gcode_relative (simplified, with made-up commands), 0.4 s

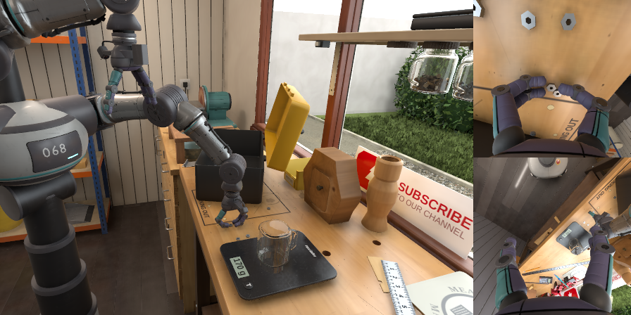R 325 23 357, 0 0 -100, 0 100 0, 83, tips 0 -50 96, 8 49 97, -8 49 97. L 418 238 1, -1 0 -100, -60 -80 1, 13, tips 0 12 84, 8 -11 85, -8 -12 85. Camera 722 -346 462, -42 83 -37, 89 46 3

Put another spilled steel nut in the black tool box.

T2 G91 G1 X0.1 Y0.1 Z-2.8 A0.0 B0.0 C0.0 S8.1
T2 M100 (thumb) 0.0 -3.8 0.0
T2 M100 (index) 0.0 3.2 -0.2
T2 M100 (middle) 0.0 3.0 -0.2
